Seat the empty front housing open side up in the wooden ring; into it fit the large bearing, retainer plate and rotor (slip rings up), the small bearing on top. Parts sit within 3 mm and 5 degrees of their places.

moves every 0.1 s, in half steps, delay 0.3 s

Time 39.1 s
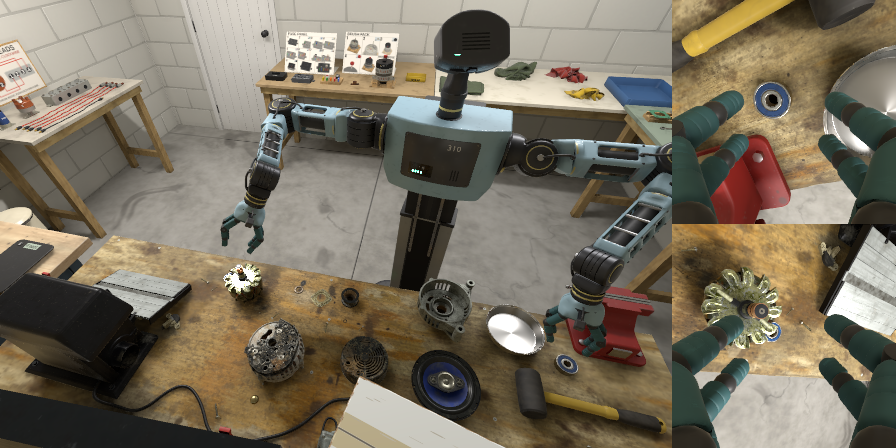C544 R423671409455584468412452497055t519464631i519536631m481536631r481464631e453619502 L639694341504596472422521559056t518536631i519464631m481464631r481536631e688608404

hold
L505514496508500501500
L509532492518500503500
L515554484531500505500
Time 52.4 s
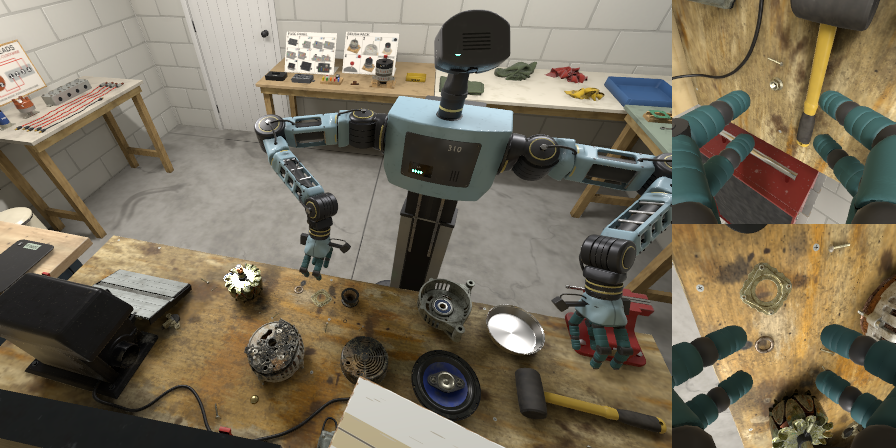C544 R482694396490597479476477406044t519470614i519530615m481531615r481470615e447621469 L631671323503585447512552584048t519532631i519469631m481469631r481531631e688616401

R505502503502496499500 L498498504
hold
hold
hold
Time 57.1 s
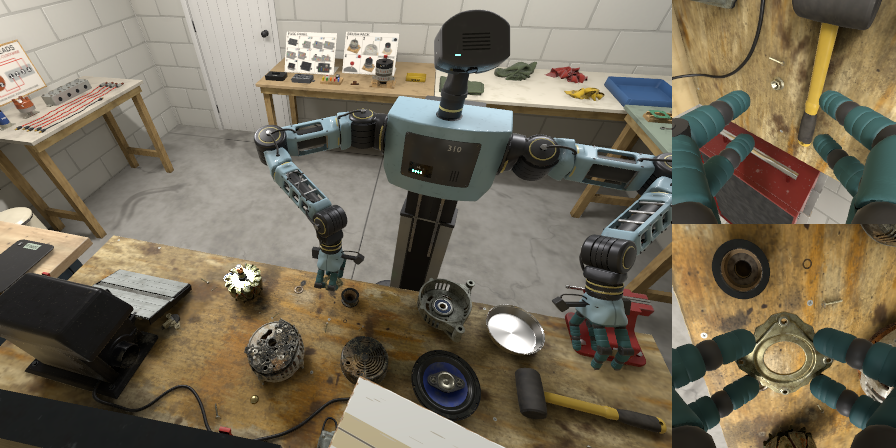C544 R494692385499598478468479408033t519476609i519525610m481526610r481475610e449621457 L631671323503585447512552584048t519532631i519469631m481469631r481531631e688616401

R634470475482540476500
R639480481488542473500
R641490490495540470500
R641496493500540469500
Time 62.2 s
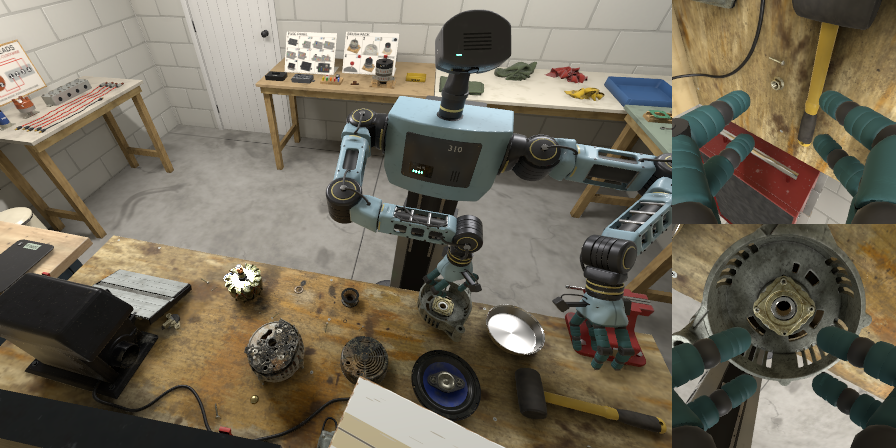C544 R571690379500600500405500468038t519473611i519527612m481527612r481473611e500633409 L631671323503585447512552584048t519532631i519469631m481469631r481531631e688616401

Rr500499500
Rt500491507i500509507m500509506r500491507
Rt500472513i500531513m500531513r500468514
Rt500452510i500554507m500555507r500445508
Rt500445497i500558496m500558496r500441496
Rt500458488r500458489
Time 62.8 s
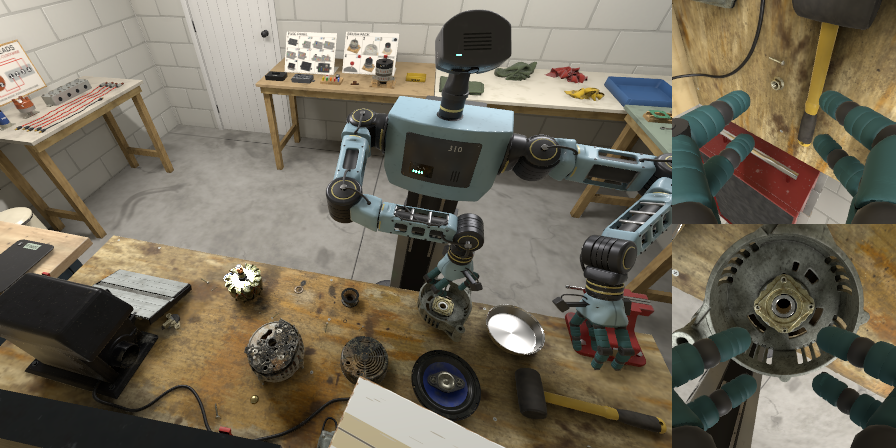C544 R571690379500600500405500468046t519468615i519531615m481531615r481470614e500633409 L631671323503585447512552584048t519532631i519469631m481469631r481531631e688616401

Ri500523489m500522489
Ri500509494m500510493r500492494
hold
Rt500495496
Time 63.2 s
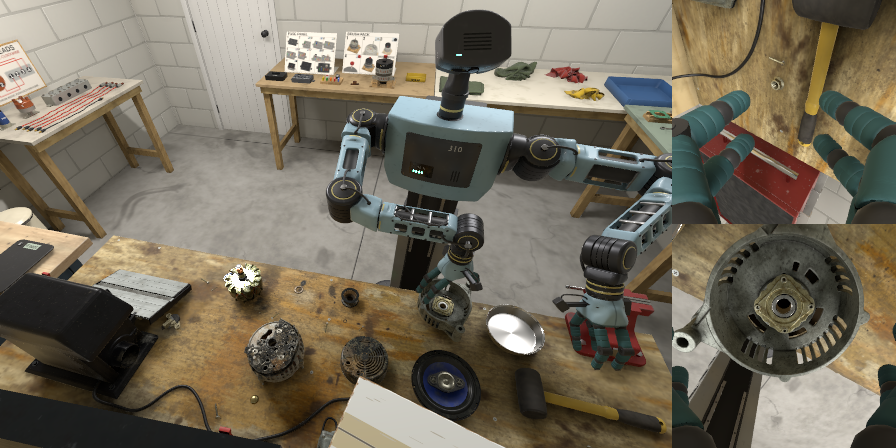C544 R571690379500600500405500468112t519412617i519589617m481588618r481410617e500633409 L631671323503585447512552584048t519532631i519469631m481469631r481531631e688616401

R494498502499500498500t500504502i500494504m500493505r500507504
R479492500493502498500t500513509i500487509m500487509r500514509
R456484498483506496500t500513509i500487508m500487509
R425478493474510494500t500512508i500489507m500487508r500512508
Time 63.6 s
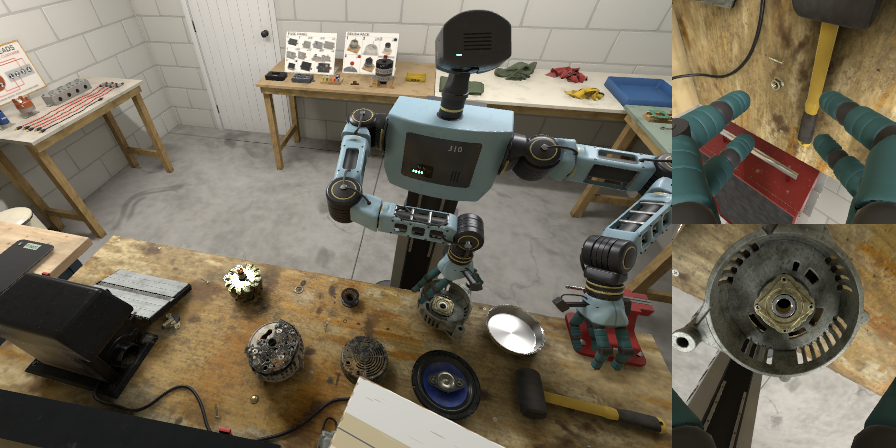C544 R571690379500600500405500468112t519409615i519594613m481594613r481405613e500633409 L631671323503585447512552584048t519532631i519469631m481469631r481531631e688616401

R400474491464514491500t500507504i500490506m500489506r500512507
R382474490458516488500t500507504i500490506m500491506r500511507e373484564
R372472491457518489500r500507504e370484579
R364472495458518491500i500494504m500496503r500504503e373484595
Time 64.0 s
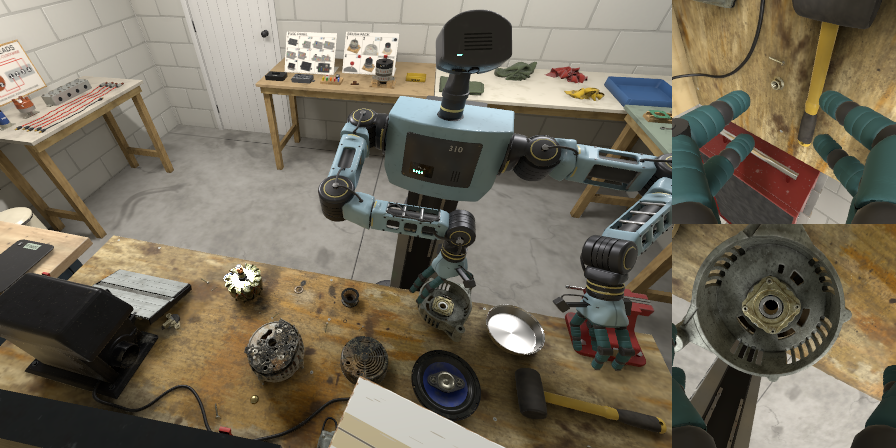C544 R564688377502600491404500471112t519423625i519581622m481580623r481419622e488632412 L631671323503585447512552584048t519532631i519469631m481469631r481531631e688616401

R360474499462518496500t500504502i500495503m500496502r500503502e387488604
R356474504467520499500t500501500i500498501m500498501r500501501e394482613
R354476511476520502500
R354478519484520506500
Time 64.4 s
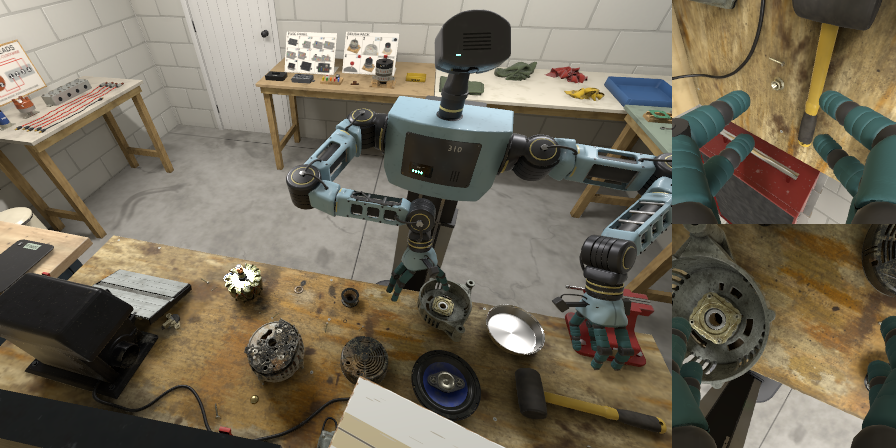C544 R543683375507594467402500481112t519429628i519572628m481573628r481428628e467629426 L631671323503585447512552584048t519532631i519469631m481469631r481531631e688616401

R353480525492520509500t500499500
R356482531496520511500
R355482534500522513500e462476606
R355484534503522513500e469476605
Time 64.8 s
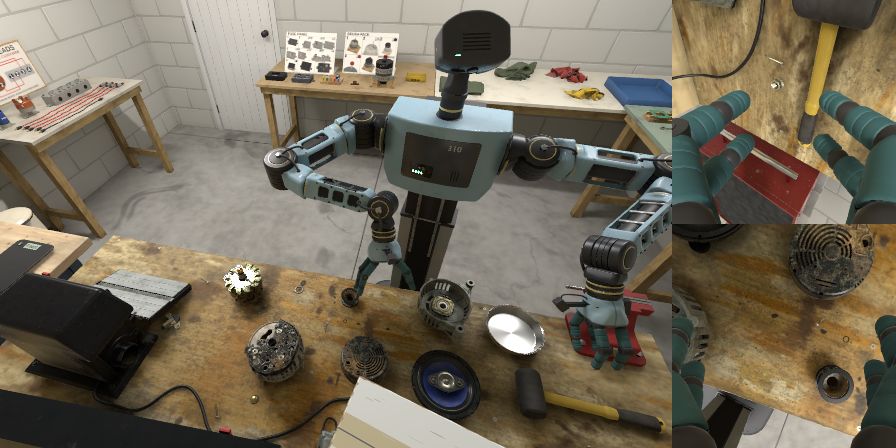C544 R520680376502589454400498491112t519430628i519571628m481571628r481429628e454627445 L631671323503585447512552584048t519532631i519469631m481469631r481531631e688616401

R357482535503520513500e479472599
R357484535503520513500
R357482535503520513500
R356484538505522512500
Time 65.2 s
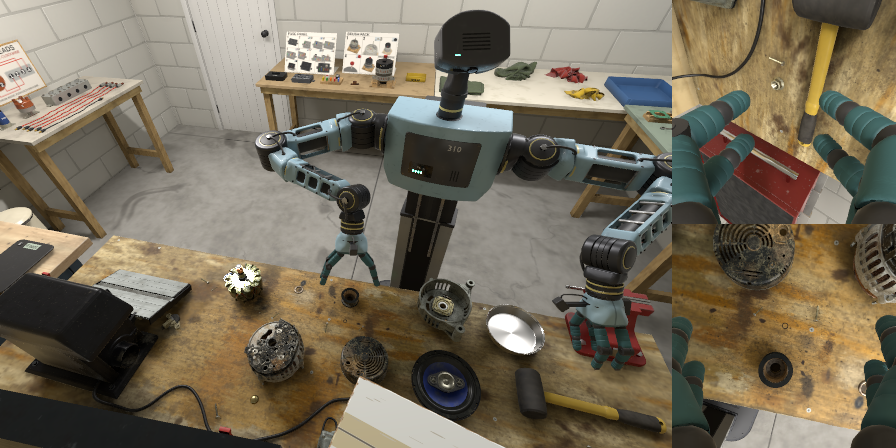C544 R497677380491588454400492503112t519429629i519571628m481571628r481429628e448623462 L631671323503585447512552584048t519532631i519469631m481469631r481531631e688615401

R356484541505522512500
R359486547505522512500
R361486553505522512500
R365486560506522510500
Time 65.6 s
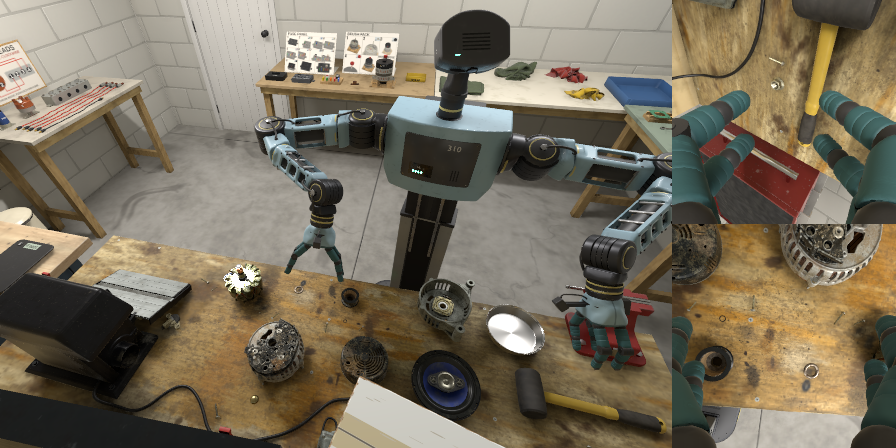C544 R474674385481588457402485513112t519429629i519571628m481571628r481429628e447620477 L631671323503585447512552584048t519532631i519469631m481469631r481531631e688616401

R369488565506524508500
R375490567508522506500
R384492564507522505500
R403494556507518505500
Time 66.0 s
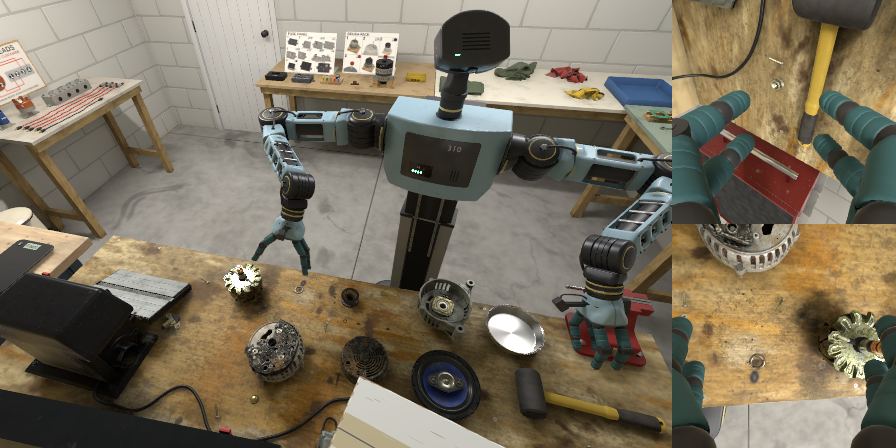C544 R451672393471588463405479524112t519429629i519571628m481571628r481429628e449619489 L631671323503585447512552584048t519532631i519469631m481469631r481531631e688616401

R427494544505514503500
R455496528
R479496515
hold
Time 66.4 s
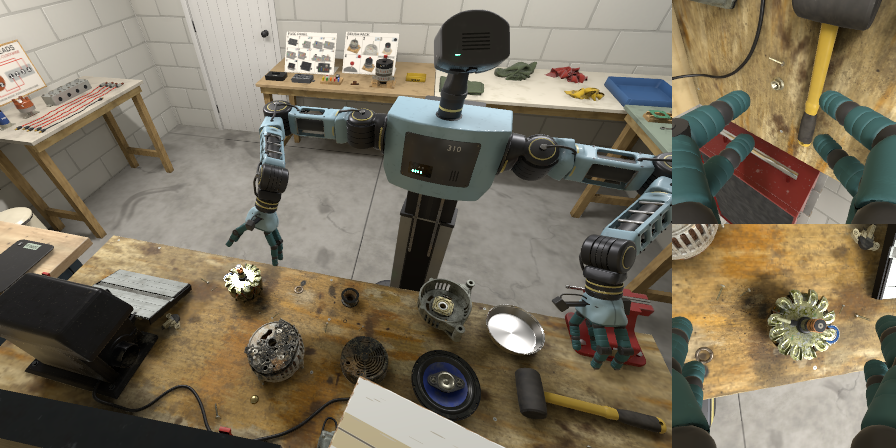C544 R433671403466589469409476534112t519429629i519571628m481571628r481429628e451618496 L631671323503585447512552584048t519532631i519469631m481469631r481531631e688616401

R500498503
hold
hold
R494516500505502493500
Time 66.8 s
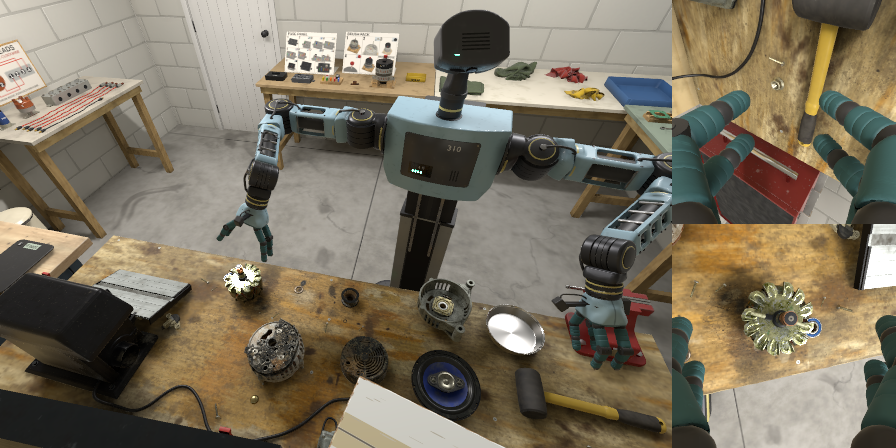C544 R429671405464589471410475536112t519429629i519571628m481571628r481429628e451618497 L631671323503585447512552584048t519532631i519469631m481469631r481531631e688616401

R489534496511504485500
R481558493518508474500
R472574489522508468500
R468586488526510462500
R467592489527510461500e483518409
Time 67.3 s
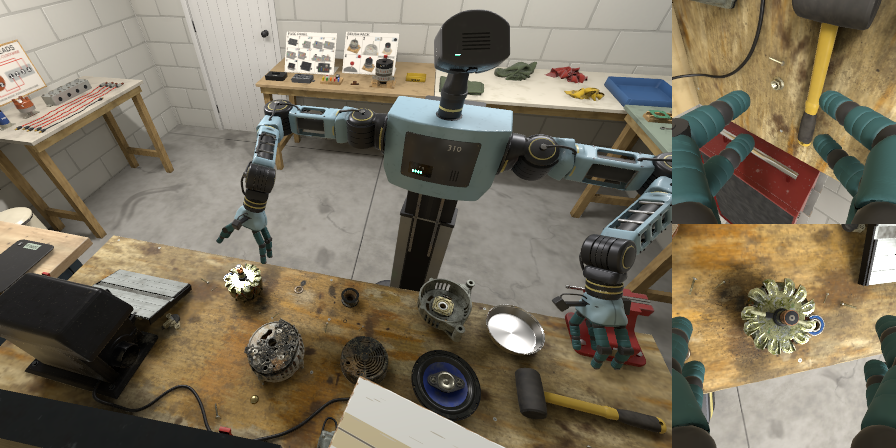C544 R427675405470592476409479536112t519429629i519571628m481571628r481429628e450619494 L631671324503585447512552584048t519532631i519469631m481469631r481531631e688616401

R470596489526510462500e488518403
R474596491522508468500e494522403
R479590494516506479500e500526426
R487582498
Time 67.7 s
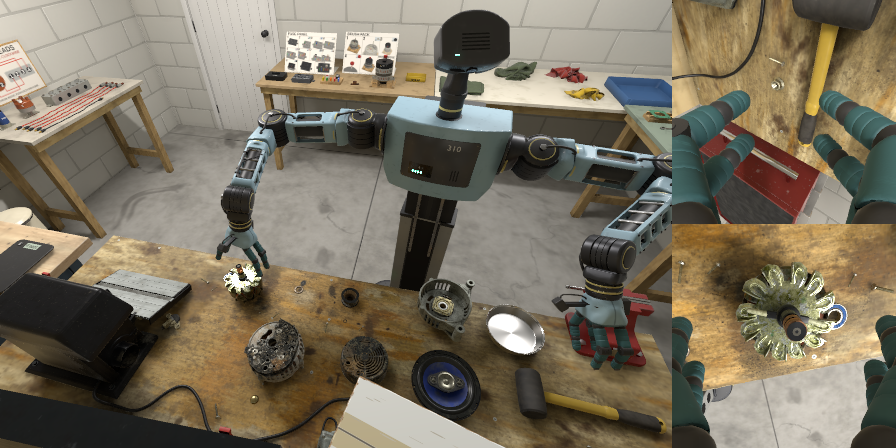C544 R422690403490599492408493539112t519429629i519571628m481571628r481429628e447622480 L630671323503585447512552584048t519532631i519469631m481469631r481531631e688616401

R496572501505502496500
R500560503
R501542502
hold
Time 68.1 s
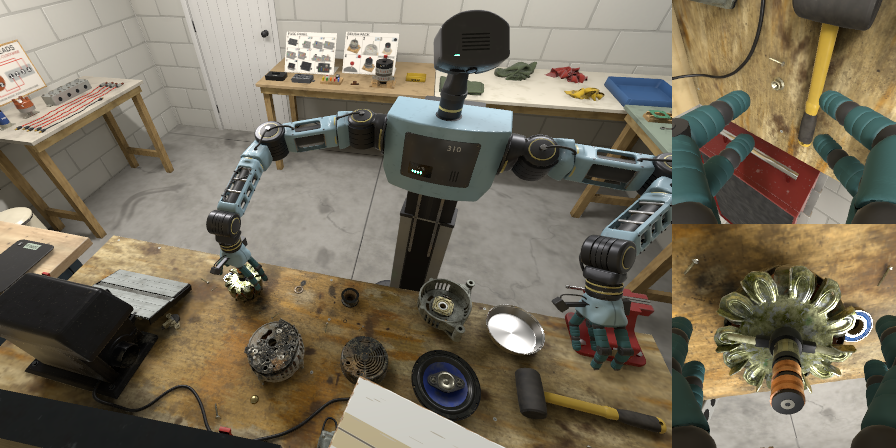C544 R420704402500600500409500541112t519429629i519571628m481571628r481429628e447626470 L631671323503585447512552584048t519532631i519469631m481469631r481531631e688616401

hold
hold
hold
Rt500506503i500496503m500495503r500506503
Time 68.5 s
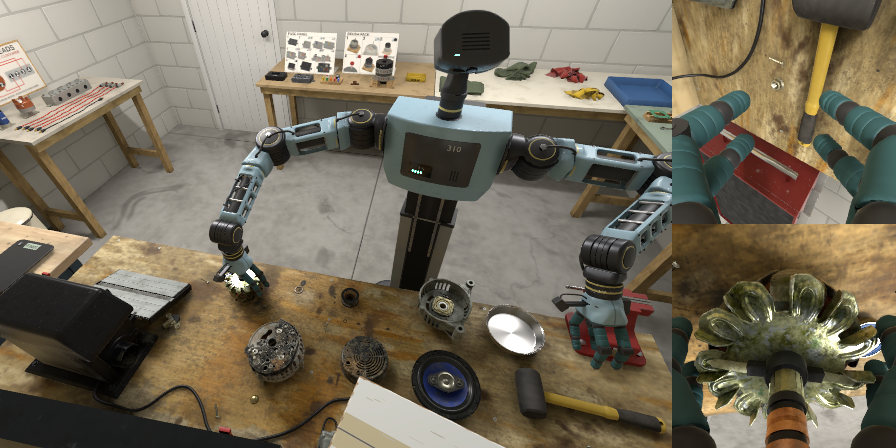C544 R420709402500600500409499541112t519429629i519571628m481571628r481429628e448628468 L631671323503585447512552584048t519532631i519469631m481469631r481531631e688616401

hold
Rt500506502m500494502r500506502
Rt500505500i500494501m500494501r500505501
Rt500505500i500493501m500494501r500505501
Rt500505500i500494500m500494500r500505500
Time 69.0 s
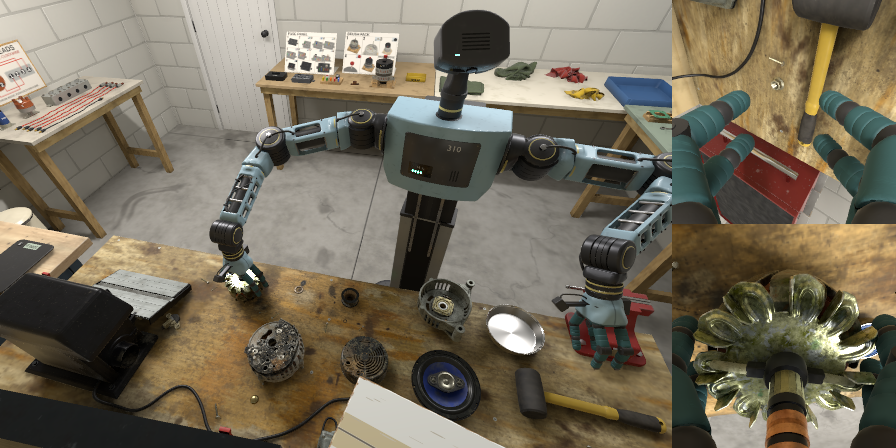C544 R420709402499600500409499541112t519434631i519568631m481567631r481434631e448628468 L631671323503585447512552584048t519532631i519469631m481469631r481531631e688616401

Rt500505500i500495500m500495500r500505500
Rt500505500i500496500m500501500r500504500
Rt500505500i500495500r500502500
Rt500505501i500492502m500490502r500508502
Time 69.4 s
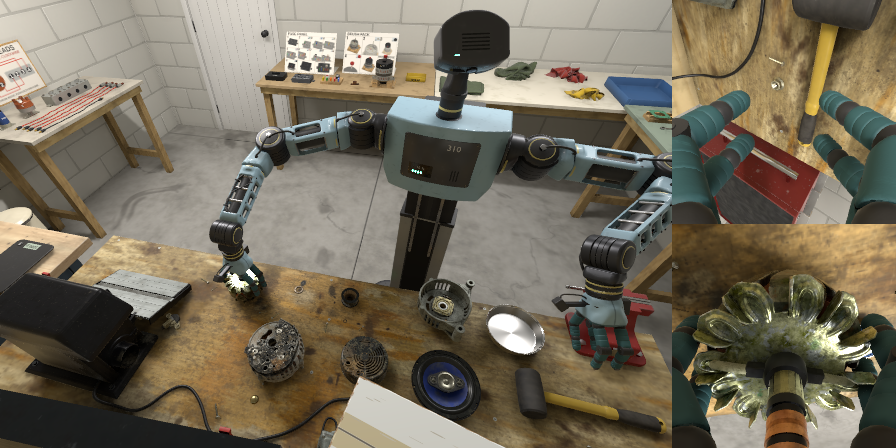C544 R420709402499600500409499541103t519441631i519561631m481561631r481440631e448628468 L630671323503585447512552584048t519532631i519469631m481469631r481531631e688616401

Rt500515502i500476503m500470503r500524503
Rt500525502i500460501m500454500r500540501
Rt500528501i500457499m500454498r500543499
R501492502t500528501i500459499m500457499
R501486502
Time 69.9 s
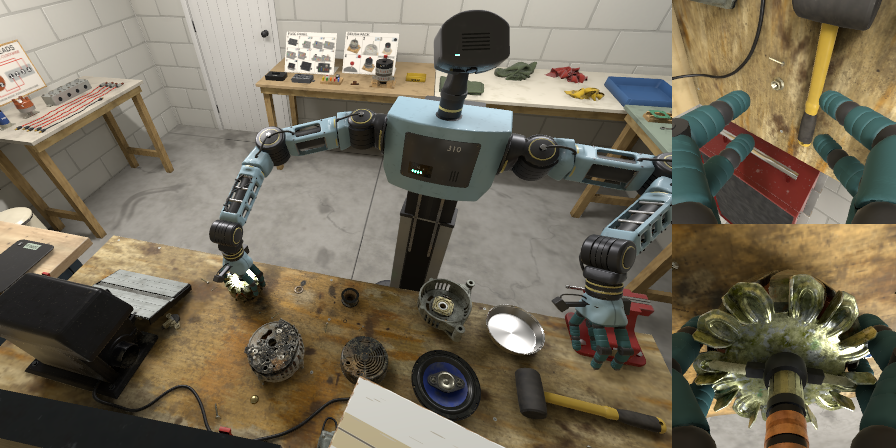C544 R420709402499600500409499541096t519444631i519556632m481557632r481443632e448628468 L630671323503585447512552584048t519532631i519469631m481469631r481531631e688616401

R501480502
R501472502
R501458502
R504440502
R507416499
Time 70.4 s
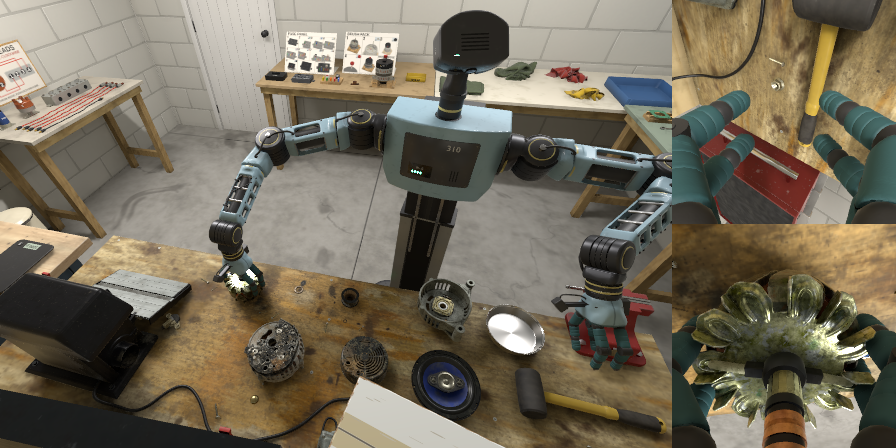C544 R420709402500600501409499541095t519444631i519556632m481556632r481443632e448627469 L630671323504585447513552584048t519532631i519469631m481469631r481531631e688616401

R507398502
R507362502
R507348499
R510340499
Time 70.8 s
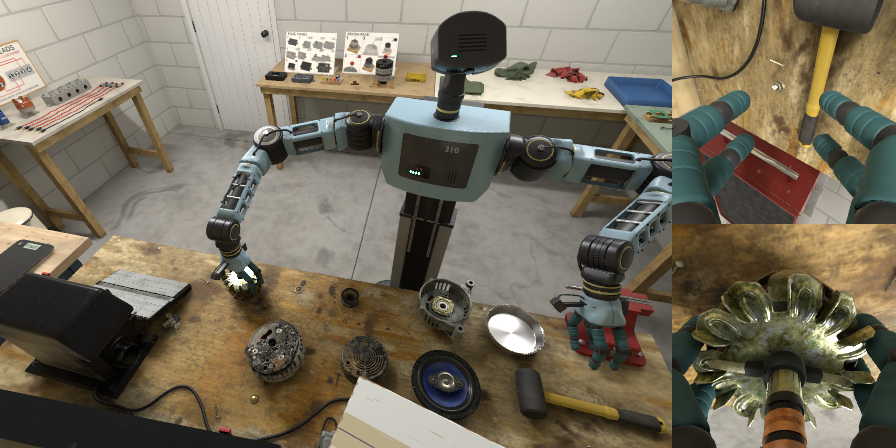C544 R419703402500600500409500541095t520445631i519555632m481556632r481444632e447625471 L630671323504585447513552584048t519532631i519469631m481469631r481531631e688615402

R521346497500496500500
R550384494500490500500
R582408488499482498500e498478504
R612438483500476500500e498484501
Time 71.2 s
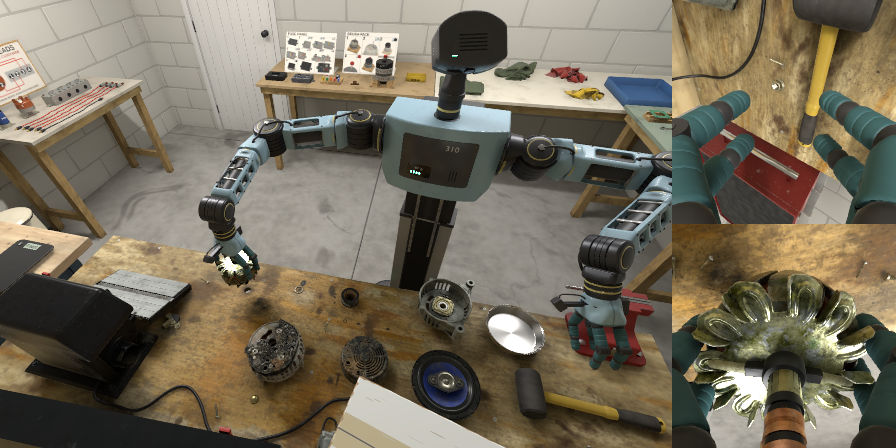C544 R419683402499600500409499541095t520445631i519555632m481556632r481444632e447620474 L630671323504585447513552584048t519532631i519469631m481469631r481531631e688615402

R629432479500472500500e500488494
R639452479500468500500e502492487
R642462479499468498500e499496480
R642478482499466498500e499498472
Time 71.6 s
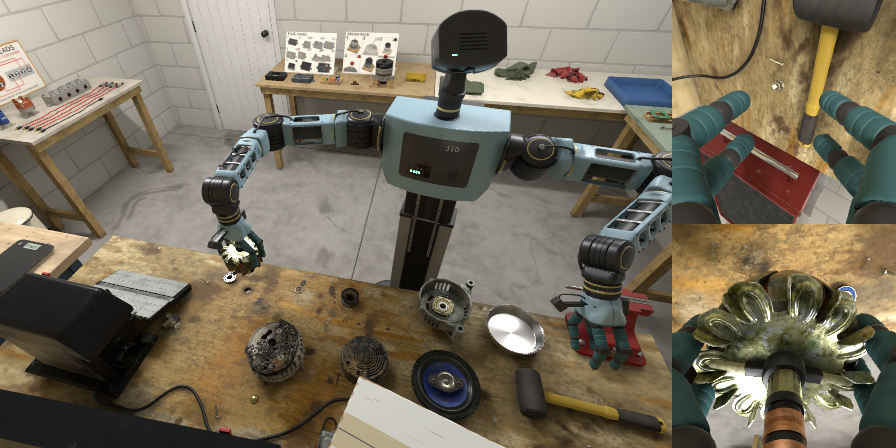C544 R431672400499600500405499532094t520445631i519555632m481556632r481444632e447618476 L630671323504585447513552584048t519532631i519469631m481469631r481531631e688615402

R641480480499468498500e502496462
R642482479499468498500e501498449
R642482479499468498500e505496441
R644482478499466498500e507496431
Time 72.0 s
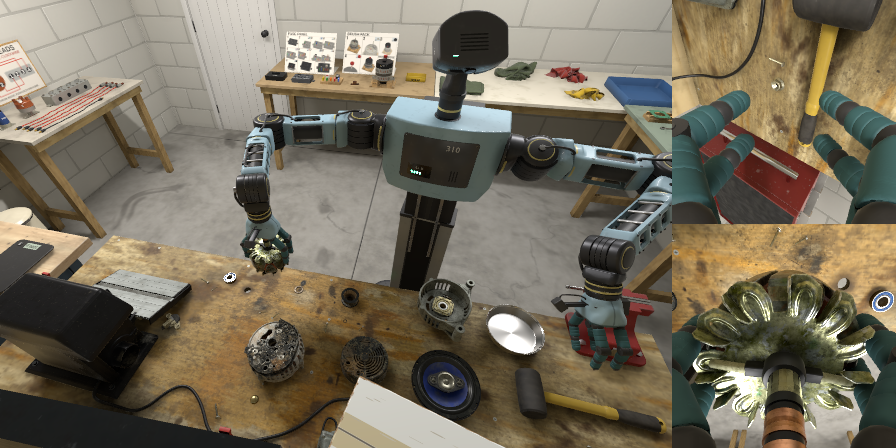C544 R452669396499600500401499515094t520445631i519555632m481556632r481444632e447618473 L630671323504585447513552584048t519532631i519469631m481469631r481531631e688615402

R642482479500466500500e510492426
R642482479500468500500e514494417
R641482480502468499500e522494408
R641482480500468497500e526498407
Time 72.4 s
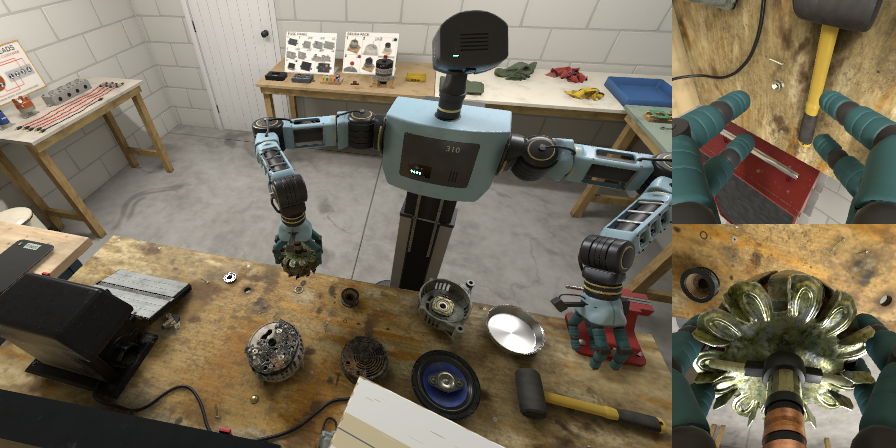C544 R474669393499600500400499498094t520445631i519555632m481556632r481444632e448618463 L630671323504585447513552584048t519532631i519469631m481469631r481531631e688615401

R639482481500466497500e535496402
R639484481499468498500e542492401
R639484481499468498500e551490399
R639484481499468498500e561494396
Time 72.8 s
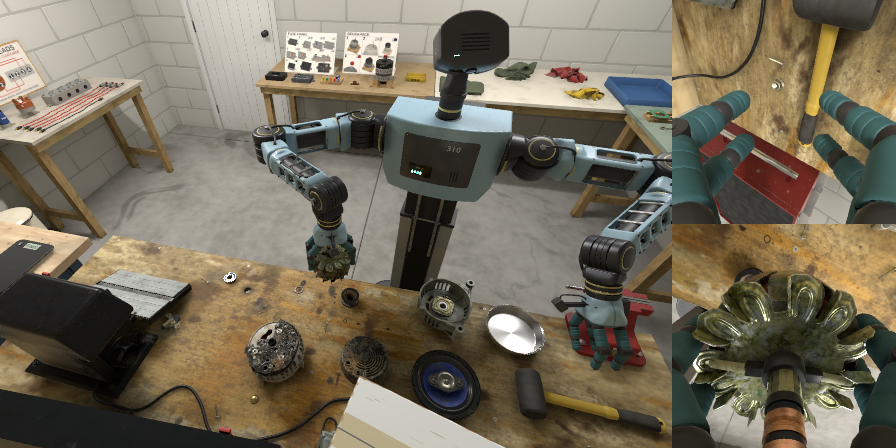C544 R496669389499600500402499480094t520445631i519555632m481556632r481444632e452618449 L630671323504585447512552584048t519532631i519469631m481469631r481531631e688615401

R639482481499468498500e571494398 Le498500494
R639482481499468498500e579494401
R639484481499468498500e586496406
R638484483499468498500e594496412
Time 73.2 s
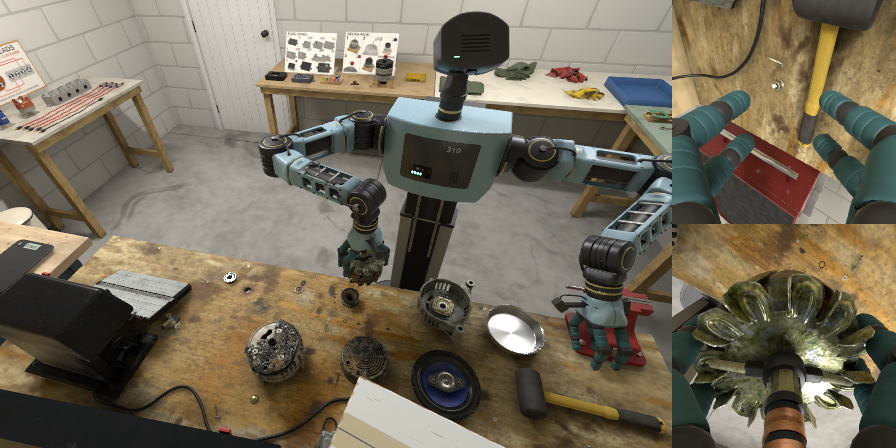C544 R517669386500600500407500463094t520445631i519555632m481556632r481444632e461617433 L631671323503585447512552584048t519532631i519469631m481469631r481531631e688615401

R636482481499466498500e600494420
R638484483499466498500e608494426
R635484482499468498500e613490435
R633488484499468498500e614492445
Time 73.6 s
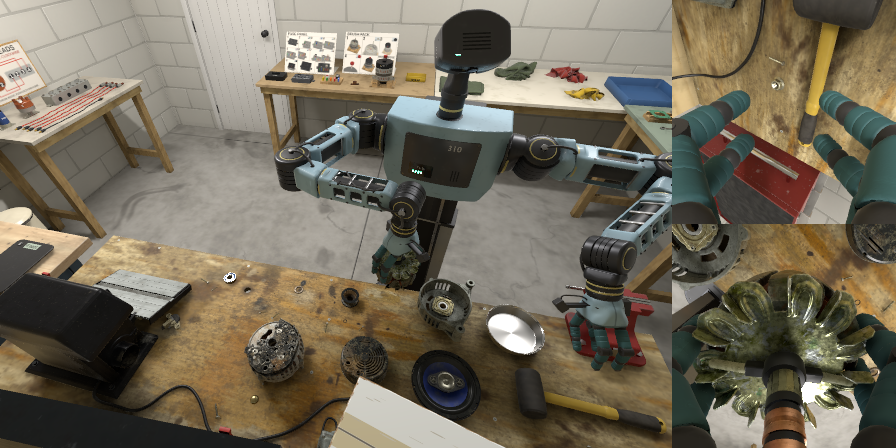C544 R539669382500600500415500447094t520445631i519555632m481556632r481444632e475617418 L631671323503585447512552584048t519532631i519469631m481469631r481531631e688615401

R623498484499470498500e611502455
R596520489499478498500e589512469
R563546494499486498500e561524482
R531558500e530526493
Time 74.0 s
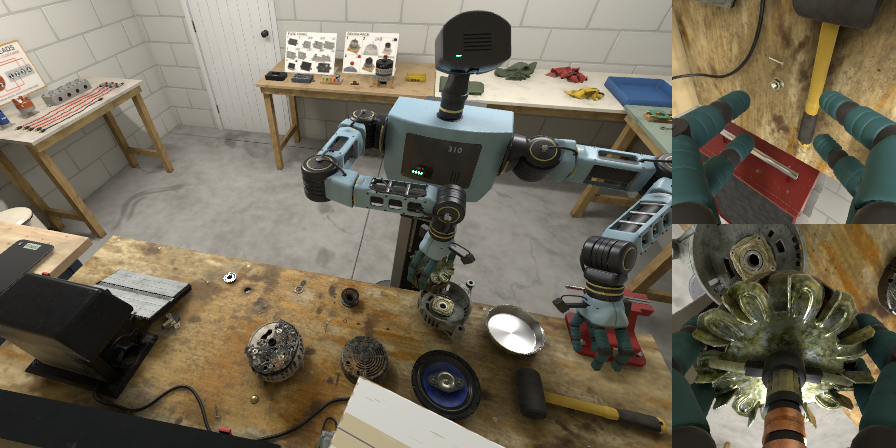C544 R561669379500600500426500433094t520445631i519555632m481556632r481444632e493617409 L631671323503585447512552584048t519532631i519469631m481469631r481531631e688616401

R510554502499496498500e516526497
R500532503e507516499
R498510504e503508500
Re504502499
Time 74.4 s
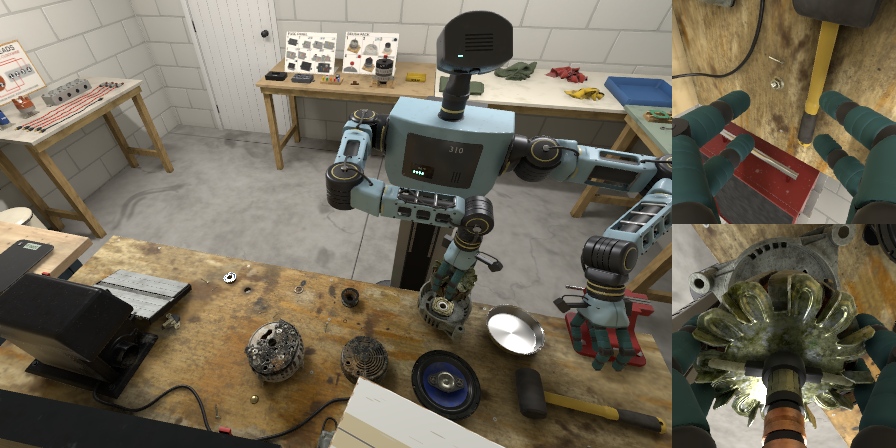C544 R572678377500600500432500427094t520445631i519555632m481556632r481444632e501621407 L631671323503585447512552584048t519532631i519469631m481469631r481531631e688616401

Re500496500
hold
hold
R500492506
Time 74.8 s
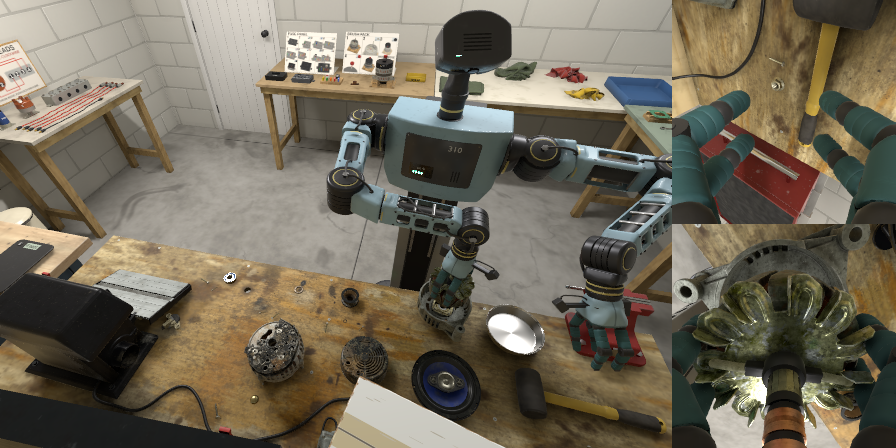C544 R571683377500600500432500427094t520445631i519555632m481556632r481444632e501623407 L631671323503585447512552584048t519532631i519469631m481469631r481531631e688615401

R501500504
R502502506
R501498504e509502498
Re506494498
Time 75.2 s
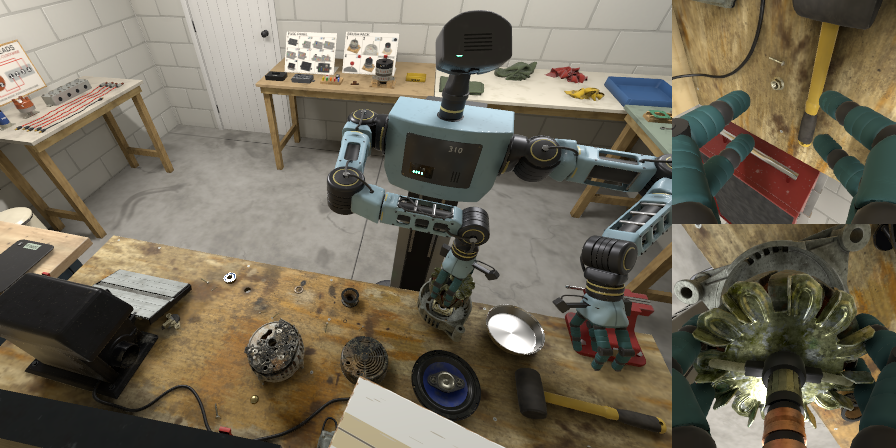C544 R572684377500600500432500427094t520445631i519555632m481556632r481444632e501624407 L631671323503585447512552584048t519532631i519469631m481469631r481531631e688616401

hold
hold
hold
hold
